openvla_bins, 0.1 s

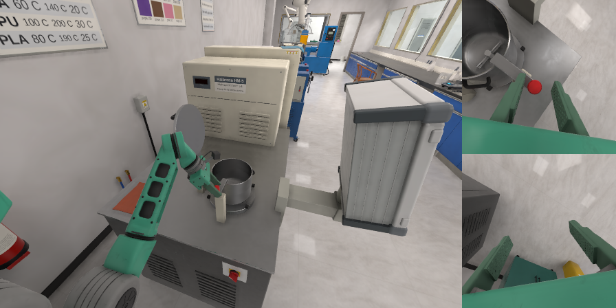R 222 547 215, 0 82 57, 45 51 -74, 104. L -47 137 674, 53 66 53, 11 57 -82, 46. Base. Head 63 35. Camera 1545, 0 -82 -57

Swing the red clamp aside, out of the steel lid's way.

128 128 128 128 128 128 255 128 129 128 128 128 128 112 128 128 128 128 128
